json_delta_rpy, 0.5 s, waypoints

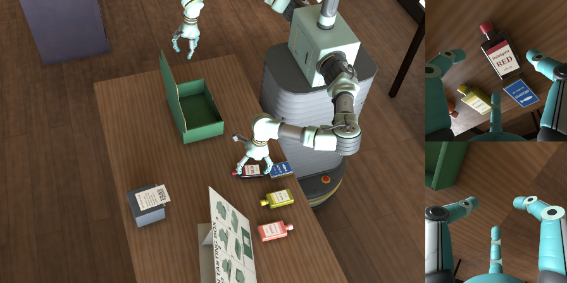R 543 -248 149, 17 9 -98, 5 -100 -8, 61, tips 0 -38 147, 33 19 147, -33 19 147. L 449 378 80, 10 -2 -99, -20 -98 0, 101, tips 0 59 147, 51 -29 147, -50 -29 146. Base. Camera 906 1322 1586, -18 -58 -80, -96 29 1

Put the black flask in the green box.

{"right": {"position": {"x": 0.1, "y": 0.1, "z": -0.3}, "thumb": {"thumb_x": 0.0, "thumb_y": -0.1, "thumb_z": 0.0}, "index": {"index_x": 0.3, "index_y": -0.3, "index_z": -0.6}, "middle": {"middle_x": 0.1, "middle_y": 0.2, "middle_z": -0.2}}, "left": {"position": {"x": -1.6, "y": 0.5, "z": -59.8}, "thumb": {"thumb_x": 0.0, "thumb_y": -0.1, "thumb_z": -0.1}, "index": {"index_x": 0.3, "index_y": -0.2, "index_z": 0.0}, "middle": {"middle_x": -0.2, "middle_y": -0.1, "middle_z": 0.3}}, "base": {"forward": 0.1, "left": 0.0, "turn_left": 0.0}}
